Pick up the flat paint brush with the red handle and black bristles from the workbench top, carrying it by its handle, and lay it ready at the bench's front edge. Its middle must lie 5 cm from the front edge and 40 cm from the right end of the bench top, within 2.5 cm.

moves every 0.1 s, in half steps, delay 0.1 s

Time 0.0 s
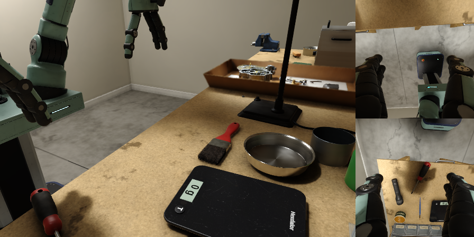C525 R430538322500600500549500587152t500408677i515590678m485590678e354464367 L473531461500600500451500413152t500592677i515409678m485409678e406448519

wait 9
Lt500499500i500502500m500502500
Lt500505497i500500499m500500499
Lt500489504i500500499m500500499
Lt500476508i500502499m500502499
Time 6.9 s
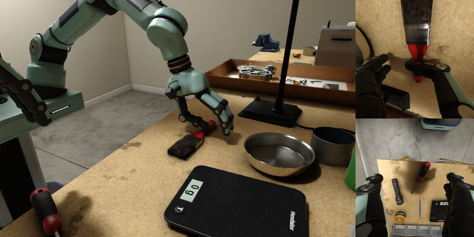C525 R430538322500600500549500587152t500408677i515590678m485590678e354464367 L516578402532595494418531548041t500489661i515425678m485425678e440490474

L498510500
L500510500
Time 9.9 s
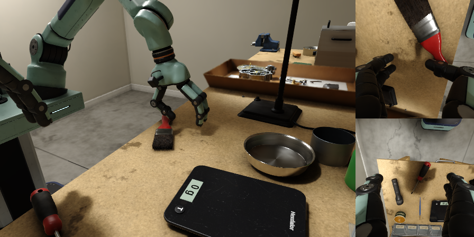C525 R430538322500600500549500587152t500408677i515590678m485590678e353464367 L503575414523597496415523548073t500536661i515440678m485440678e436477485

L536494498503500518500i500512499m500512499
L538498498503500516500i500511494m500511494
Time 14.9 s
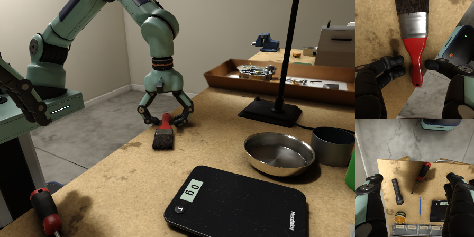C525 R430538322500600500549500587152t500408677i515590678m485590678e354464367 L490583420502600500400502501044t500534659i515468660m485468660e438479485

Lt500497500i500502500m500502500
Lt500494500i500505500m500505500
L500502500
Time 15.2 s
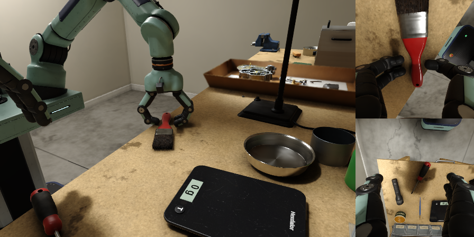C525 R430538322500600500549500587152t500408677i515590678m485590678e354464367 L490583420502600500400502501042t500533659i515468660m485468660e438479485

Lt500496500i500505500m500505500
Lt500497500i500505500m500505500
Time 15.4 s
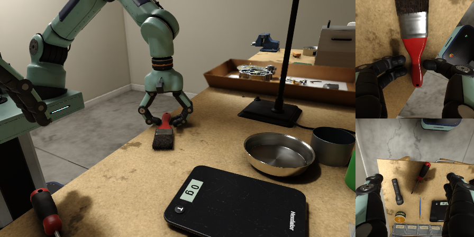C525 R430538322500600500549500587152t500408677i515590678m485590678e354464367 L490583420502600500400502501034t500529658i515472660m485472660e438479485

Li500505500m500505500
Lt500498500i500505500m500505500
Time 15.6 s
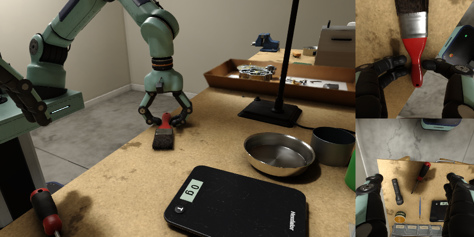C525 R430538322500600500549500587152t500408677i515590678m485590678e354464367 L490583420502600500400502501030t500527658i515474660m485474660e438479485

Lt500497500i500505500m500505500
Lt500497500i500505500m500505500
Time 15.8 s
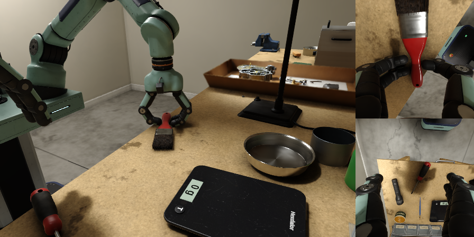C525 R430538322500600500549500587152t500408677i515590678m485590678e354464367 L490583420502600500400502501027t500527658i515477660m485477660e438479485

Lt500496500i500505500m500505500
Lt500501500i500505500m500501500
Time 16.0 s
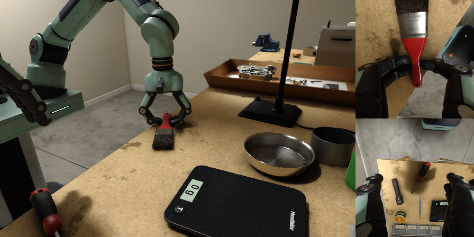C525 R430538322500600500549500587152t500408677i515590678m485590678e354464367 L490583420502600500400502501022t500525658i515480660m485480660e438479485

Li500505500m500499500
Lt500497499i500502499m500503499
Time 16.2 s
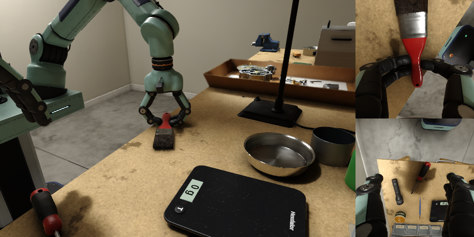C525 R430538322500600500549500587152t500408677i515590678m485590678e354464367 L490583420502600500400502501021t500525658i515482660m485480660e438479485

Lt500491496i500504497m500507497
Lt500487494i500507495m500511495
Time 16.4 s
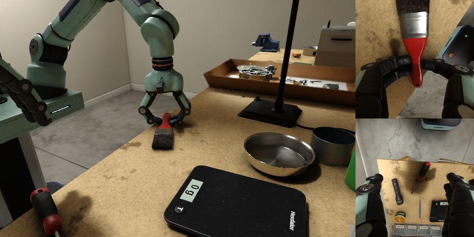C525 R430538322500600500549500587152t500408677i515590678m485590678e354464367 L490583420502600500400502501021t500525658i515483660m485481660e438479485

Lt500488494i500508495
Lt500488495i500509496m500511495
L500500500
Li500509496
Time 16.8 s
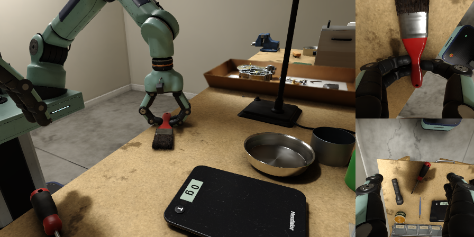C525 R430538322500600500549500587152t500408677i515590678m485590678e354464367 L490583420502600500400502501018t500523657i515483659m485481660e438479485

L500502500
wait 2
L500494500
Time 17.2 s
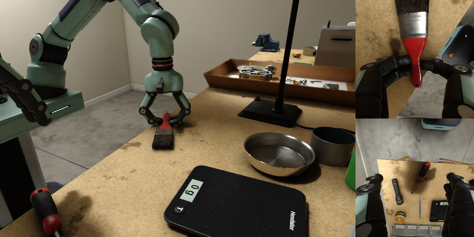C525 R430538322500600500549500587152t500408677i515590678m485590678e354464367 L490583420502600500400502501018t500523658i515483659m485481660e438479485

L498482498
L495464493
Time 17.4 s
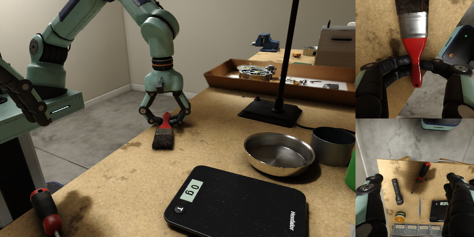C525 R430538322500600500549500587152t500408677i515590678m485590678e354464367 L490582420502600500400502501018t500523658i515483659m485481660e438479485

L491450481500502500500
L481444461500512500500
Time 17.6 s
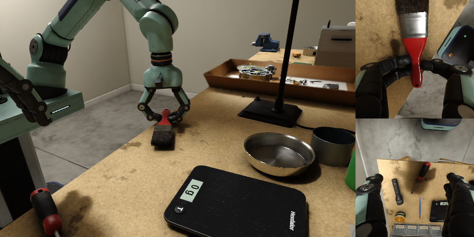C525 R430538322500600500549500587152t500408677i515590678m485590678e354464367 L489578419502600500400502502018t500523658i515483659m485481660e437478485

L472446440500520500500
L463460423500526500500
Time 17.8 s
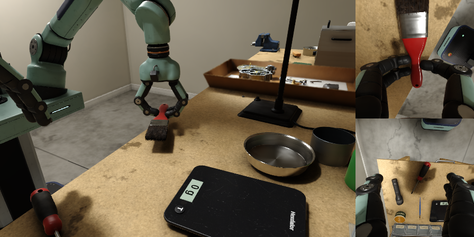C525 R430538322500600500549500587152t500408677i515590678m485590678e354464367 L487572415502600500400502507018t500523658i515483659m485481660e435476484

L457474416500528500500
L455486414500528500500
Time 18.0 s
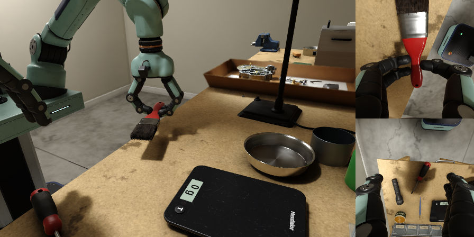C525 R430538322500600500549500587152t500408677i515590678m485590678e354464367 L483568406502600500401502517018t500523658i515483659m485481660e433477479

L457492412500526500500
L456502410500526500500
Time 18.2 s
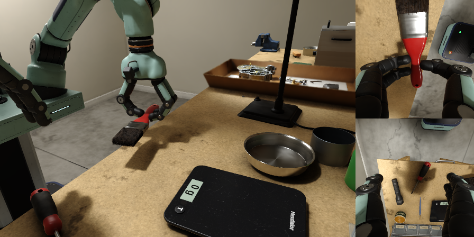C525 R430538322500600500549500587152t500408677i515590678m485590678e354464367 L478567397502600500404502527018t500523658i515483659m485481660e431478473

L457510412500526500500
L458524418498524498500
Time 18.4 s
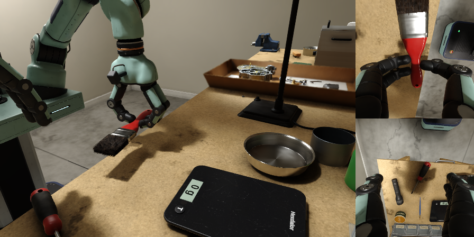C525 R430538322500600500549500587152t500408677i515590678m485590678e354464367 L473568387502600500407502536018t500523658i515483659m485481660e430482466

L463536427498522498500
L475548449e500540464
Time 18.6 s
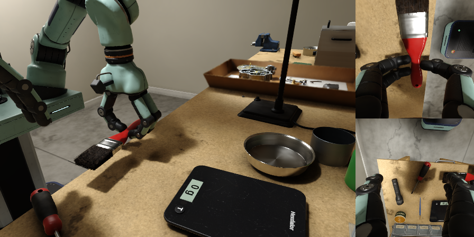C525 R430538322500600500549500587152t500408677i515590678m485590678e353464367 L469571379502600499410503544018t500523658i515483659m485481660e428485459

L487550472500504500500
L494540491
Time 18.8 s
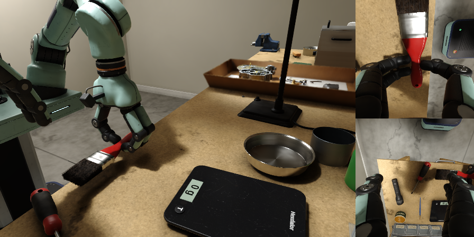C525 R430538322500600500549500587152t500408677i515590678m485590678e353464367 L467576374502600500412502547018t500523658i515483659m485481660e427490454

L497524496498500500500
L500516500
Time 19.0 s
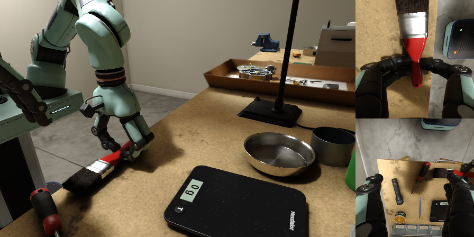C525 R430538322500600500549500587152t500408677i515590678m485590678e354464367 L466580373502600500412502547018t500523658i515483659m485481660e428493453

L500514502
L500510502
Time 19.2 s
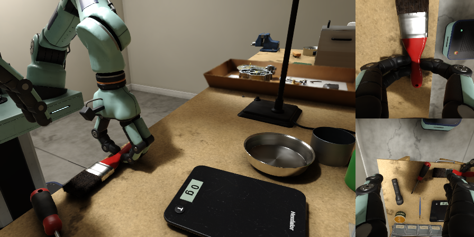C525 R430538322500600500549500587152t500408677i515590678m485590678e354464367 L466581373502600499412502547018t500523658i515483659m485481660e428493453

L500506500
hold
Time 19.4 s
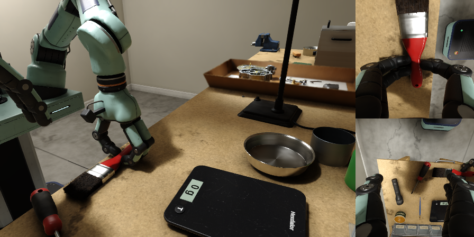C525 R430538322500600500549500587152t500408677i515590678m485590678e354464367 L466582373502600499412502547018t500523658i515483659m485481660e428493453

hold
hold
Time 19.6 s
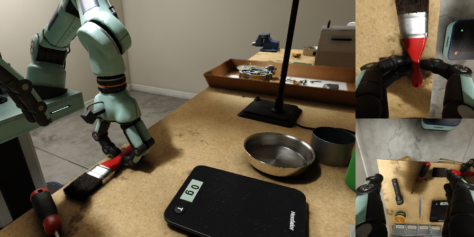C525 R430538322500600500549500587152t500408677i515590678m485590678e354464367 L466583373502600499412502547018t500523658i515483659m485481660e428494453

L500500500t500491496i500507497m500509497
L500502500t500497499i500503499m500503499
Lt500501500i500499500m500499500
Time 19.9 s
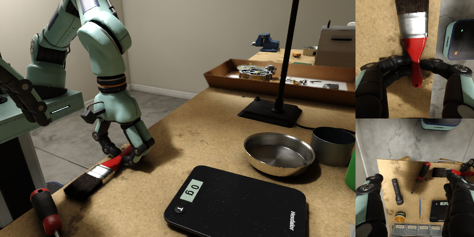C525 R430538322500600500549500587152t500408677i515590678m485590678e354464367 L466583373502600499412502547018t500523658i515483660m485481660e428494453

hold
Lt500501500
Li500499500m500499500
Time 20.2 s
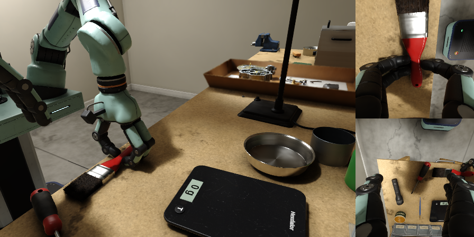C525 R430538322500600500549500587152t500408677i515590678m485590678e354464367 L466583373502600499412502547021t500525658i515482660m485480660e428494453

Lt500503500i500497500m500497500
Lt500507500i500490500m500492500
Lt500512502i500487500m500489500
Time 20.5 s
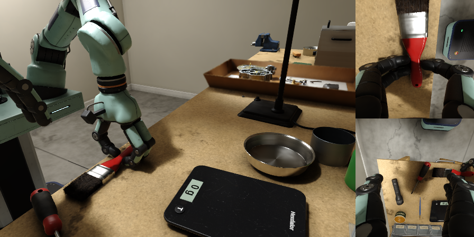C525 R430538322500600500549500587152t500408677i515590678m485590678e354464367 L466583373502600499412502547024t500526658i515480660m485478660e428494453

L500496500t500513500i500488500
L500490500t500511501i500493500
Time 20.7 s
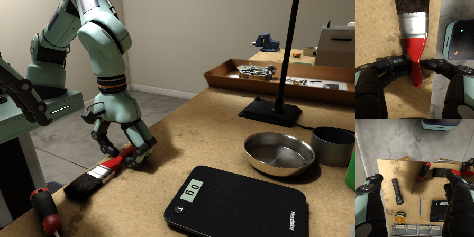C525 R430538322500600500549500587152t500408677i515590678m485590678e354464367 L466583373502600499412502547038t500532658i515472660m485471660e428494453

L498484502t500506500
L498468502t500497500
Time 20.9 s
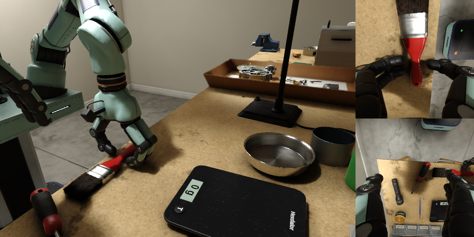C525 R430538322500600500549500587152t500408677i515590678m485590678e354464367 L466582373502600499412502547049t500539659i515468660m485468660e428494453

L497452505t500494500
L495434507
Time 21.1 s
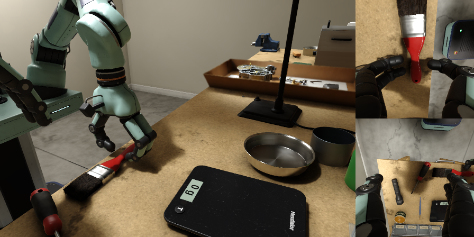C525 R430538322500600500549500587152t500408677i515590678m485590678e354464367 L466578373502600499412502547048t500538659i515467660m485468660e428492453

L488424514
L480420526
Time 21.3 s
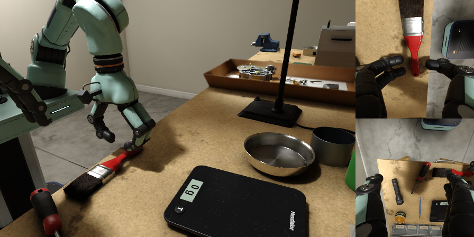C525 R430538322500600500549500587152t500408677i515590678m485590678e354464367 L465571374502600499412503547045t500535659i515467660m485468660e426489454

L473426535
L470438540
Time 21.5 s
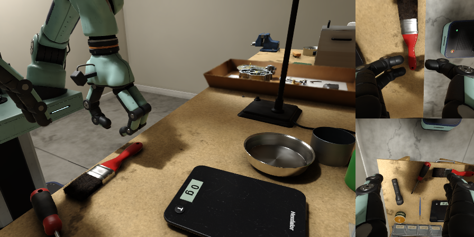C525 R430538322500600500549500587152t500408677i515590678m485590678e354464367 L463562377502600499412503547044t500534659i515467660m485468660e425483457

L470452540
L479470530
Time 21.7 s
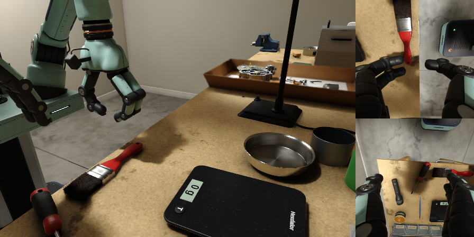C525 R430538322500600500549500587152t500408677i515590678m485590678e354464367 L460556382503600498412503547044t500534659i515467660m485468660e423477462

L487482518
L493494509
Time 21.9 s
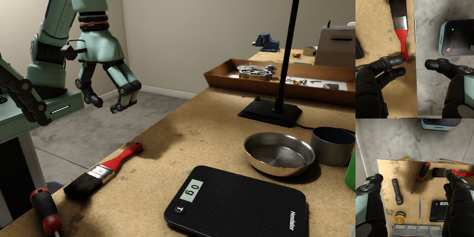C525 R430538322500600500549500587152t500408677i515590678m485590678e354464367 L458553385503600498412503547044t500534659i515467660m485468660e422473466

L496498503
hold
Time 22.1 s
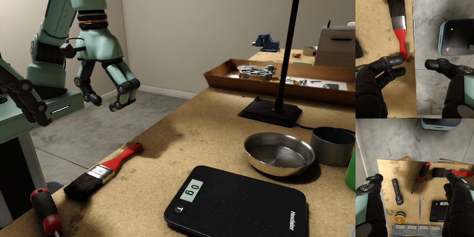C525 R430538322500600500549500587152t500408677i515590678m485590678e354464367 L457553385502600499412503547044t500534659i515467660m485468660e421472467

hold
hold
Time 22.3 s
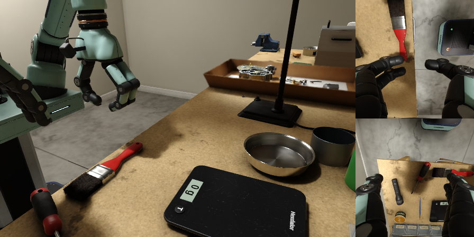C525 R430538322500600500549500587152t500408677i515590678m485590678e354464367 L457553385502600499412502547044t500534659i515467660m485468660e421472467

hold
hold
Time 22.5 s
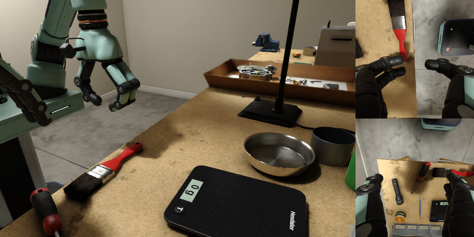C525 R430538322500600500549500587152t500408677i515590678m485590678e354464367 L457553385502600499412502547044t500534659i515467660m485468660e421472467

hold
hold
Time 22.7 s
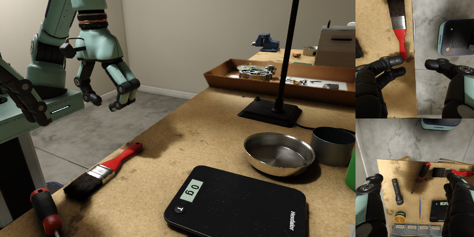C525 R430538322500600500549500587152t500408677i515590678m485590678e354464367 L457553385502600499412502547044t500534659i515467660m485468660e421472467

hold
hold
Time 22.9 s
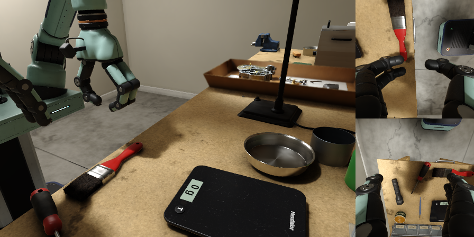C525 R430538322500600500549500587152t500408677i515590678m485590678e354464367 L457553385502600499412502547044t500534659i515467660m485468660e421472467

done
